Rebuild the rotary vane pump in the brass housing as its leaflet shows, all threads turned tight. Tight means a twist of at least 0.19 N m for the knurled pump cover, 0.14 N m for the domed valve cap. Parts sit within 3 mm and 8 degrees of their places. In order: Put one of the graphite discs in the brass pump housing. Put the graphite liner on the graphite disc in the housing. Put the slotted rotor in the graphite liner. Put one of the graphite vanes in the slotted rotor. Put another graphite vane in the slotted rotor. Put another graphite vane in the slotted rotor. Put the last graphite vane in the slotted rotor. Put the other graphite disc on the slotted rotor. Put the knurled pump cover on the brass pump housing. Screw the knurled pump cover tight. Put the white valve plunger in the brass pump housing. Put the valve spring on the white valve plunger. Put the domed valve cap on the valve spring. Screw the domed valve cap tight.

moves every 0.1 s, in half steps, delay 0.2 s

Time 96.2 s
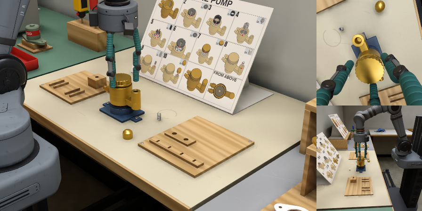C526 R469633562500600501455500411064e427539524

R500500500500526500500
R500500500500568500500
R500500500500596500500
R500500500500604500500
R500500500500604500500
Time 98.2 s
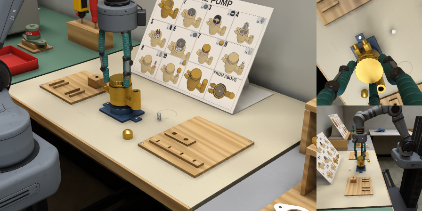C526 R469633561500600500560500580056e425543525

R502498501500604500500
R502498501500606500500
R502498501500606500500
R502498501500604500500
R502498501500580500500
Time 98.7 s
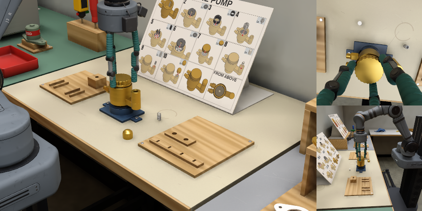C526 R469633561500600500600500493056e425545525

R502496501500540500500
hold
hold
R502496501500500500510
R502496501500500500508
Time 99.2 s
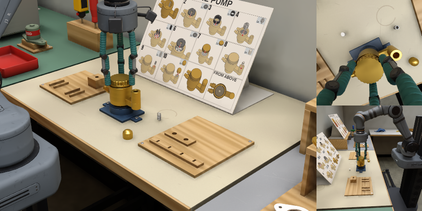C526 R469633561500600500586500449056e424545525

hold
hold
R498502499500492500500
R498502499500454500500
R500500500500416500500
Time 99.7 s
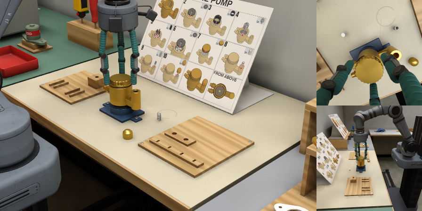C526 R470633562500600500586500449065e425545525

R500500500498398499500
R500500500498394499500e499502502
R500500500500394500500
R498500499500394500500
R500500500500396500500
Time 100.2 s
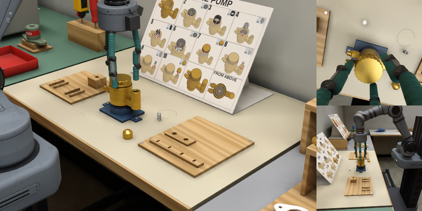C526 R470633562501600500596499529065e424544525

R500500500500396500500
R500500500500394500500
R500500500500394500500
R500500500500394500500
R500500500500396500500
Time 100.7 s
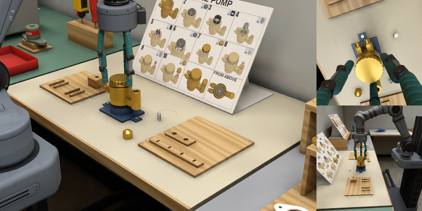C526 R469633561501600500528499596065e425543525

R500500500500396500500
R500500500500396500500e502502501
R500500500500394500500
R500500500500394500500
R503500500498396499500
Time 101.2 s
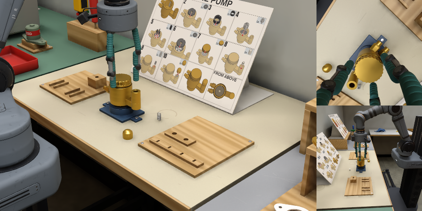C526 R470633562500600501443499582065e425542524

R501502498498396499500
R498500499500394500500
R498500499500394500500
R502500501500396500500
R500500500500394500500
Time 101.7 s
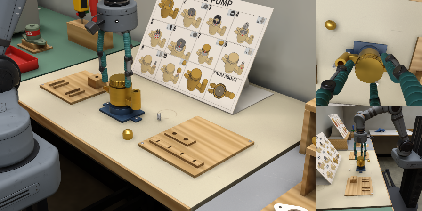C526 R469633561500600501401500487065e426540524

R500500500500396500500e502502501
R500500500500404500500
R497500500498440499500
R500500500498478499500
hold
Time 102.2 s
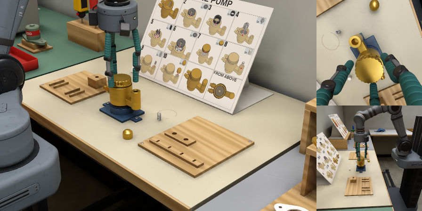C526 R469633561500600501446501416065e427540524

hold
R502500501500502500485
hold
R500500500
R498500499500508500500
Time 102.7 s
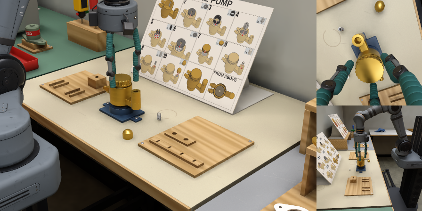C526 R469633562500600500454500411063e427540524

R501500498500544500500
R501500498500584500500
R501500498500604500500
R501500498502606501500
R501500498502606501500
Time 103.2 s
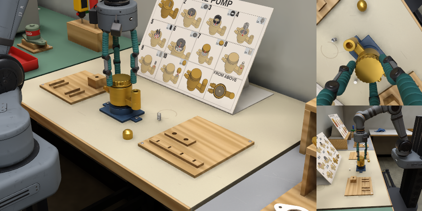C526 R469633562500600500422500438057e427540524

R500500500502604501504
R500500500502604501500
R500500500502606501500
R500500500502606501500
R500500500502604501500e494510501
